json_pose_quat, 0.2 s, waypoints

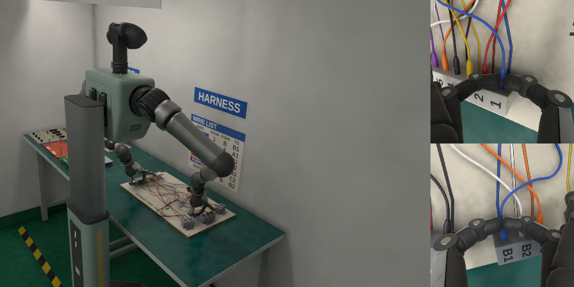R 365 -219 33, 21 13 -97, 98 -4 21, 0, tips 0 -8 130, 23 84 143, 0 7 132, -23 88 141. L 311 238 33, 43 -14 -89, -90 -1 -43, 1, tips 0 10 130, 23 -91 138, 0 -9 132, -23 -90 138. Base. Camera -666 -1316 977, 67 66 -34, 72 -68 9
{"right": {"position": [0.365, -0.219, 0.033], "rotation": [0.025, 0.710, 0.693, 0.122], "gripper": 0.000, "thumb": [0.000, -0.008, 0.130], "index": [0.023, 0.084, 0.143], "middle": [0.000, 0.007, 0.132], "ring": [-0.023, 0.088, 0.141]}, "left": {"position": [0.311, 0.238, 0.033], "rotation": [0.106, -0.678, 0.697, -0.207], "gripper": 0.001, "thumb": [0.000, 0.010, 0.130], "index": [0.023, -0.091, 0.138], "middle": [0.000, -0.009, 0.132], "ring": [-0.023, -0.090, 0.138]}, "base": [0.000, 0.000, 0.000]}

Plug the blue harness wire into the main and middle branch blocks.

{"right": {"position": [0.365, -0.235, 0.031], "rotation": [0.033, 0.712, 0.692, 0.115], "thumb": [0.000, -0.002, 0.126], "index": [0.023, 0.089, 0.139], "middle": [0.000, -0.002, 0.126], "ring": [-0.023, 0.094, 0.136]}, "left": {"position": [0.311, 0.246, 0.031], "rotation": [0.109, -0.679, 0.697, -0.203], "gripper": 0.000, "thumb": [0.000, -0.001, 0.123], "index": [0.023, -0.089, 0.139], "middle": [0.000, 0.008, 0.121], "ring": [-0.023, -0.089, 0.139]}}
